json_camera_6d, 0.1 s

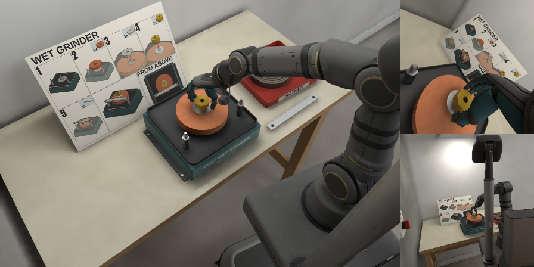R 7 -90 962, 0 58 81, -84 -44 31, 50, tips 13 8 104, 20 70 105, 5 71 105. Base. Camera 881, 2 -58 -81
{"arm": {"position": [0.007, -0.090, 0.962], "rotation": [-0.539, 0.682, -0.494, -0.842, -0.439, 0.312], "gripper": 0.050, "thumb": [0.013, 0.008, 0.104], "index": [0.020, 0.070, 0.105], "middle": [0.005, 0.071, 0.105]}, "base": [0.000, 0.000, 0.000]}

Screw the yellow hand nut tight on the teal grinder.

{"arm": {"position": [0.005, -0.090, 0.962], "rotation": [-0.141, 0.804, -0.577, -0.990, -0.122, 0.073], "gripper": 0.051, "thumb": [0.013, 0.007, 0.104], "index": [0.020, 0.070, 0.105], "middle": [0.005, 0.070, 0.105]}, "base": [0.000, 0.000, 0.000]}
